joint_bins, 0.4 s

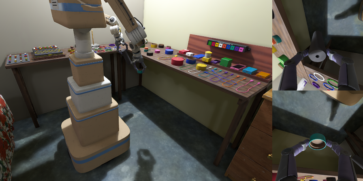R joints 32 16 -66 75 -35 -52 -12, 394 -110 698, 32 12 -94, -35 94 0, 43, tips 0 -30 146, 0 29 147. L joints 50 27 -81 86 -56 -62 125, 443 234 768, 46 18 -87, -89 7 -45, 42, tips 0 30 146, 0 -29 146. Torso joints 549. Base. Camera -284 -1015 1142, 51 71 -49, 82 -57 3

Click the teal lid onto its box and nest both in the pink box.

118 142 166 181 61 98 168 56 128 128 128 128 128 128 146 139 130 136 89 165 108 56 128 128 128 128 128 128 128 128 128 128
